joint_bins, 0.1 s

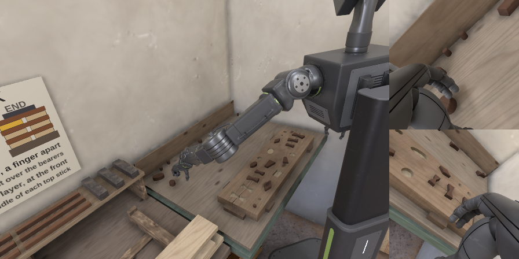R joints -43 47 -7 137 22 -43 9, 271 -210 155, 4 2 -100, 86 50 5, 50, tips 13 8 104, 20 70 105, 5 71 106, -9 34 56, -18 33 50. L joints -20 62 -9 76 31 -25 55, 363 593 67, 2 0 -100, -81 -58 -1, 52, tips 13 -7 104, 20 -72 105, 5 -71 105, -8 -34 55, -18 -32 50. Torso joints 905. Base. Camera -579 680 837, 86 -17 -47, -25 -96 -11

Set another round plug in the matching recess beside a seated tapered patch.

127 128 129 128 128 129 128 160 128 128 128 128 128 128 128 128 128 128 128 128 128 128 128 146 128 111 111 152 132 104 164 128 128 128 128 128 128 128 128 128 128 128 128 128 128 128 128 128 128 128
